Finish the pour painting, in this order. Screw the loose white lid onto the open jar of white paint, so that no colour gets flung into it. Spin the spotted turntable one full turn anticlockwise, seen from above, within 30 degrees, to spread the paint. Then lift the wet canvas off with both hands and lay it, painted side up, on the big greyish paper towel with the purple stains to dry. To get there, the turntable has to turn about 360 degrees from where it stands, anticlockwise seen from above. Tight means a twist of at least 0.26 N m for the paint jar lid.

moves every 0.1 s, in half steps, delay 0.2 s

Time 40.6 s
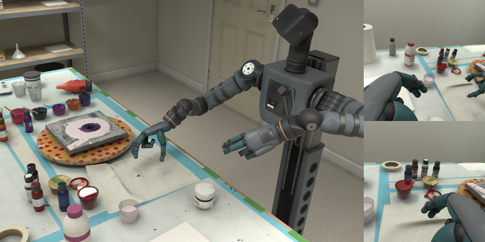C527 R473688546486588455401484500076t515501624i524593626m506593625r490540566l479539560e525675628 L547647499463571560585500552076t515499625i523408626m506408626r490460566l478461560e654621482

R418502560530522514500
R420502560530520516500
R420502558530520516500
R418504558530520514500
R422504556528520514500
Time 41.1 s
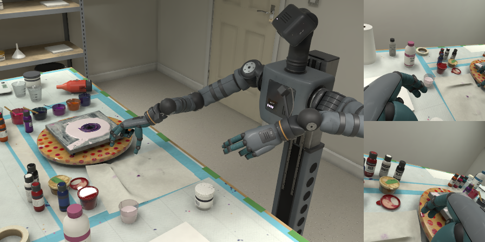C527 R449689564467593486406469513076t515501624i524593626m506592625r490540566l479539560e521669625 L547646499463571560585500552076t515499625i523408626m506408626r490460566l478461560e654621482

R436502548522516512500e488478474
R456502532516512510500e490482478
R478500518508506506500
hold
hold
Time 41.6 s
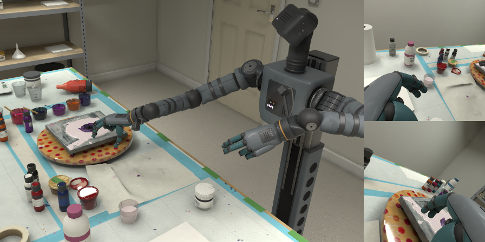C527 R433690575459591508411458518076t515501624i524593626m506592625r490540566l479539560e518665620 L547647499463571560585500552076t515499625i523408626m506408626r490460566l478461560e654621482

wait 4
L502500500
hold
hold
hold
Rt505502501i500503499m500501500
